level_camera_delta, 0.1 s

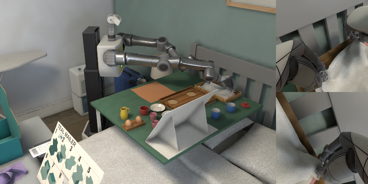R 686 931 1785, 56 79 -25, 72 -32 62, 0, tips 18 48 132, 26 62 135, 6 61 134, -11 56 131. L 546 929 1910, 24 92 -32, -94 13 -31, 0, tips 19 -52 131, 22 -65 136, 6 -58 134, -11 -56 132. Base. Camera 978, -1 47 88, 100 1 0

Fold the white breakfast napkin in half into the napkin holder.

R500501499t501513495i498490496m500496498r500500500 L500500500t503472484i499525489m500509495r500499500 B500500500
